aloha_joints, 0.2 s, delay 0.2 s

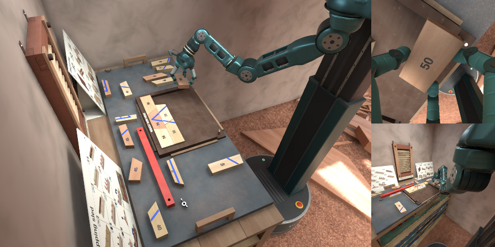R joints 49 43 79 29 -89 138, 487 -390 136, 6 -6 -100, -100 -1 -6, 61, tips 0 -43 153, 32 18 152, -32 18 152. Torso joints 707. Base. Camera 884 547 872, -28 -63 -72, -92 40 1
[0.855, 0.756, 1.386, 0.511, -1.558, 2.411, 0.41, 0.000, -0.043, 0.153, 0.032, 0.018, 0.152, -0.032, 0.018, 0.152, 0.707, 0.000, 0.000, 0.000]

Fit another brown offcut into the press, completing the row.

[0.861, 0.751, 1.405, 0.517, -1.569, 2.412, 0.31, 0.000, -0.030, 0.150, 0.029, 0.009, 0.150, -0.029, 0.009, 0.150, 0.707, 0.083, 0.000, -0.009]
